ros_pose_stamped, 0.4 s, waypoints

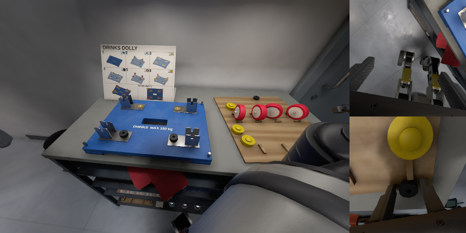R -45 -668 886, -24 10 -97, -41 -91 0, 42. L 359 179 1108, 0 0 -100, 0 -100 0, 110. Base. Head -34 42. Camera 109 -47 1258, 62 -42 -67, -56 -83 0
right_pose: {position: {x: -0.0450, y: -0.6684, z: 0.8859}, orientation: {x: -0.969, y: 0.208, z: 0.129, w: 0.025}}
right_gripper: {position: 0.0416}
left_pose: {position: {x: 0.3587, y: 0.1791, z: 1.1083}, orientation: {x: 1.000, y: 0.000, z: 0.000, w: 0.000}}
left_gripper: {position: 0.1100}
base: {forward: 0.0000, left: 0.0000, turn_left: 0.000}
head: {pan: -0.593, tilt: 0.731}

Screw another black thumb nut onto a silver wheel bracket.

right_pose: {position: {x: -0.0451, y: -0.6684, z: 0.8861}, orientation: {x: -0.969, y: 0.208, z: 0.128, w: 0.028}}
right_gripper: {position: 0.0000}
